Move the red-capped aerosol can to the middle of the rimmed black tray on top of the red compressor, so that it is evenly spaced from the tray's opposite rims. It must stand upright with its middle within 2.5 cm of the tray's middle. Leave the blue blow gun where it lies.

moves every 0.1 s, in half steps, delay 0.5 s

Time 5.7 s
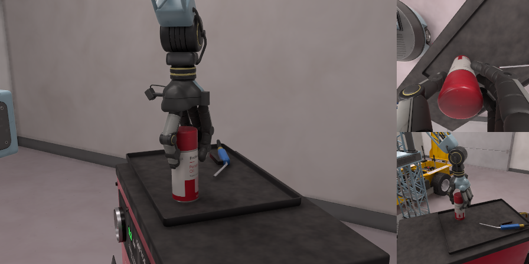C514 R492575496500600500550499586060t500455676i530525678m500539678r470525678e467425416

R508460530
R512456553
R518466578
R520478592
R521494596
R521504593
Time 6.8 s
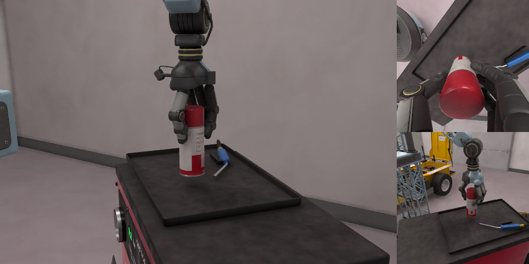C514 R497566516500600500550500586059t500456675i530525678m500538678r470525678e465433424

R500502500
hold
hold
hold
hold
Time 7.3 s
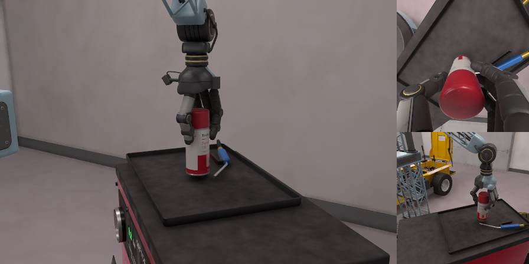C514 R500572530500600500550500586059t500456675i530525678m500538678r470525678e465448434

R500496497
hold
hold
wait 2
R499502498
R499506498
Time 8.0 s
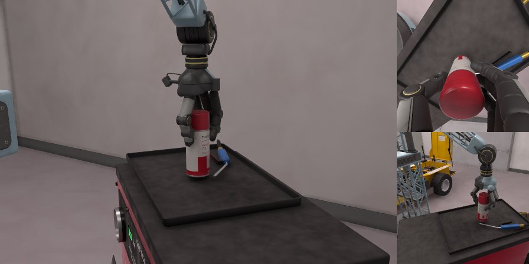C514 R500572530500600500550500586059t500456675i530525678m500538678r470525678e465448434

R499510498
R500508500
R500508500
R500508500
R499508498
R499496498
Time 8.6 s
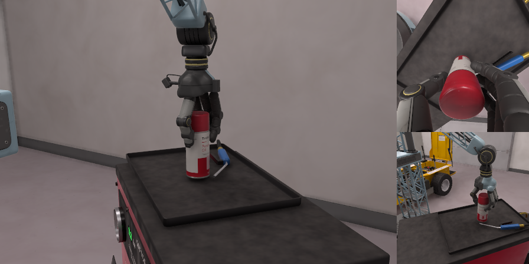C514 R500573530500600500550500586059t500456675i530525678m500538678r470525678e465449434

hold
hold
hold
hold
hold
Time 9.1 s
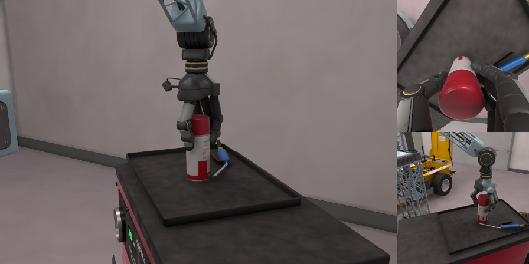C514 R500575530500600501550499586059t500456675i530525678m500538678r470525678e465450435

R500500500t500521496i500488496m500490498r500489497
Rt500509499i500495499m500496500r500495499
Rt500499500i500500501m500501500r500501500
Ri500501500
Rm500501500r500501500
R499500498t500500499i500501500m500501500r500501500
Rt500499500i500502500m500502500r500502500
Rt500495500i500507500m500505500r500507500
Rt500490500i500515499m500509500r500515499
